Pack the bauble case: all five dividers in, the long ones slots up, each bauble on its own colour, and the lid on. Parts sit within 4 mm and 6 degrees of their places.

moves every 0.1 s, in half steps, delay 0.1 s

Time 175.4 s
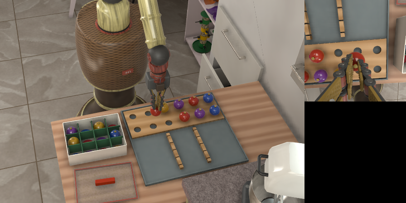C547 R512850567500600500403500475010e486704635

R389498467
R389498467
R390498465
R390498465
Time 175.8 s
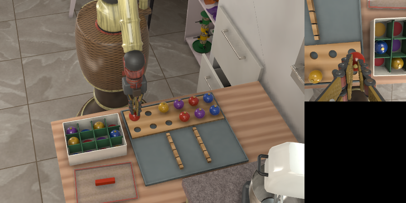C547 R489850560501600501403501475010e475705631

R390498465
R390498465
R391498467
R393500466
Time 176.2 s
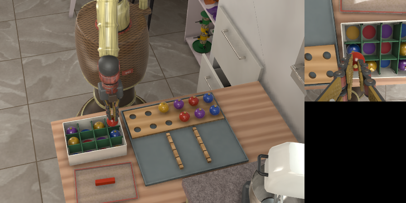C547 R466850553501600501403501475010e464708627

R402508469
R415516474
R444522483
R474522493
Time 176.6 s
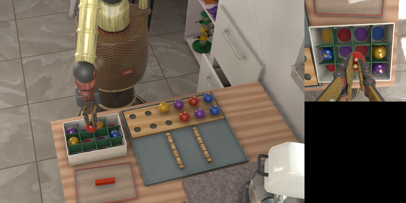C547 R446853546501600501403501475010e456713622

R496514500
hold
hold
hold
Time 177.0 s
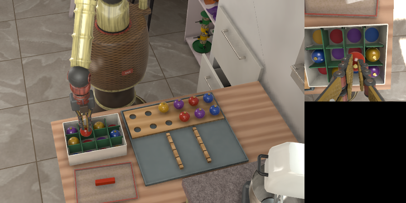C547 R445856545500600501403500475010e455714621

hold
hold
R501496504
R504496505
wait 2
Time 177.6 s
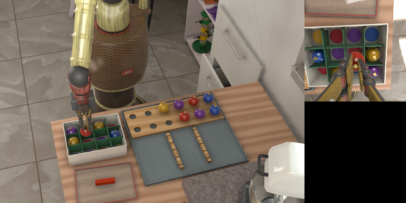C547 R445856545500600500403500475010e456714621

hold
R501506502
R501518504
R501538504
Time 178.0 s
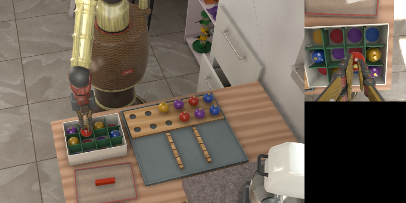C547 R445858546500600501403500475010e455715620

R501552502
R500556504
R501548502
R501534504
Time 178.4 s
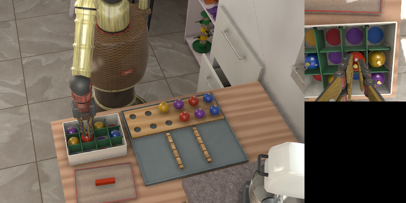C547 R445869545500600501403500475010e455722615

R501520504500500500509
hold
hold
R501496502
